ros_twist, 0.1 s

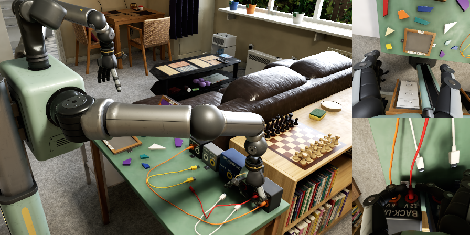R 563 -498 40, -3 -7 -100, 4 100 -7, 15, tips 0 -17 129, 23 103 129, 0 16 130, -23 103 129. L 414 254 300, 0 0 -100, 0 -100 0, 126, tips 0 76 145, 23 -74 147, 0 -74 147, -23 -74 147. Base. Camera -177 -974 857, 55 68 -49, 78 -63 0

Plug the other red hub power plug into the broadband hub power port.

right_twist: {linear: {x: -0.079, y: 0.043, z: 0.070}, angular: {x: 0.01, y: 0.01, z: 0.17}}
right_gripper: {position: 0.018}
right_thumb: {thumb_x: 0.000, thumb_y: -0.016, thumb_z: -0.003}
right_index: {index_x: 0.000, index_y: 0.000, index_z: 0.000}
right_middle: {middle_x: 0.000, middle_y: 0.014, middle_z: -0.002}
right_ring: {ring_x: 0.000, ring_y: 0.000, ring_z: 0.000}
left_twist: {linear: {x: 0.000, y: 0.000, z: 0.000}, angular: {x: 0.00, y: 0.00, z: 0.00}}
left_gripper: {position: 0.126}
left_thumb: {thumb_x: 0.000, thumb_y: 0.000, thumb_z: 0.000}
left_index: {index_x: 0.000, index_y: 0.000, index_z: 0.000}
left_middle: {middle_x: 0.000, middle_y: 0.000, middle_z: 0.000}
left_ring: {ring_x: 0.000, ring_y: 0.000, ring_z: 0.000}
cmd_vel: {linear: {x: 0.000, y: 0.000}, angular: {z: 0.00}}
